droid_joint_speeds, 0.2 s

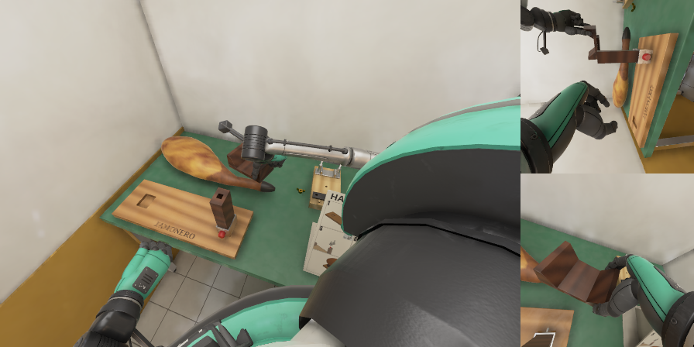R joints 23 57 -41 121 20 -104 117, 414 -316 260, 16 6 -99, 31 -95 0, 74, tips 16 4 125, 23 92 126, 5 92 125, -10 43 56, -22 42 51. L joints -9 44 -43 125 -22 -27 -6, 373 64 212, 80 8 -60, -24 95 -19, 20, tips 15 -23 124, 15 -71 125, 7 -44 74, -10 -40 66, -22 -39 59. Torso joints 446. Base. Head -36 48. Camera 62 -48 724, 54 -39 -74, -59 -81 0

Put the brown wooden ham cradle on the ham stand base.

[-0.02, 0.02, 0.01, 0.02, 0.01, 0.01, 0.01, 0.38, 0.000, 0.000, 0.000, 0.000, 0.000, 0.000, 0.000, 0.000, 0.000, 0.000, 0.000, 0.000, 0.000, 0.000, 0.000, -0.01, -0.01, 0.00, 0.01, -0.01, -0.01, 0.00, 0.79, 0.000, 0.000, 0.000, 0.000, 0.000, 0.000, 0.000, 0.000, 0.000, 0.000, 0.000, 0.000, 0.000, 0.000, 0.000, 0.000, 0.185, 0.138, 0.02, 0.00, 0.00]
